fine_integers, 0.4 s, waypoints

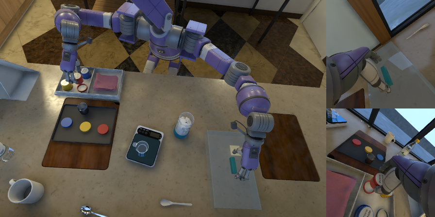R 487 -310 955, 0 0 -100, 100 8 0, 41, tips 15 19 124, 24 74 125, 6 75 125, -10 43 56. L 662 526 950, 0 0 -100, -97 -26 0, 88, tips 15 5 124, 24 -98 126, 7 -98 125, -10 -40 66. Base. Camera 944 216 1697, -50 -7 -86, -29 95 9
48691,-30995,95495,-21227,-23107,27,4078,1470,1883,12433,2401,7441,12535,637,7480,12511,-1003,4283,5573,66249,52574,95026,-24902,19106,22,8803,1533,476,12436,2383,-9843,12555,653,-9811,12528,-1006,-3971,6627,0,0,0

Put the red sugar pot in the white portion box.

48630,-31003,90667,-21267,-23096,25,2613,1770,3684,12032,2274,6517,12428,625,6633,12300,-1001,4287,5565,66245,52576,95024,-24903,19106,22,8763,1538,467,12438,2321,-9831,12493,649,-9815,12524,-1004,-3971,6637,-2,1,0
